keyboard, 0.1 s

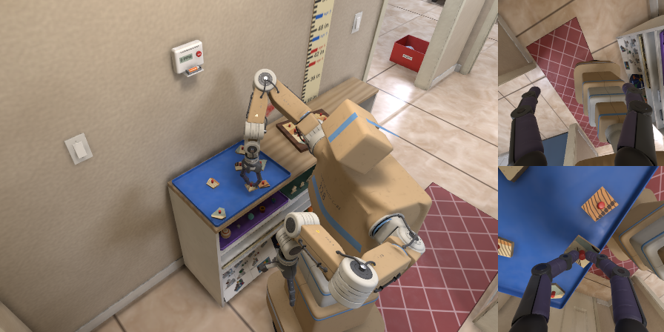R 24 1208 1111, 0 100 0, 92 0 -40, 7, tips 0 -11 146, 0 13 147. L 126 1103 576, -1 100 0, -32 0 95, 126, tips 0 75 146, 0 -74 147. Base. Camera 1286, 1 70 71, 100 -1 0

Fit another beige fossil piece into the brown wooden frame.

R> x7 L> d1 B -20 -8 -0.1
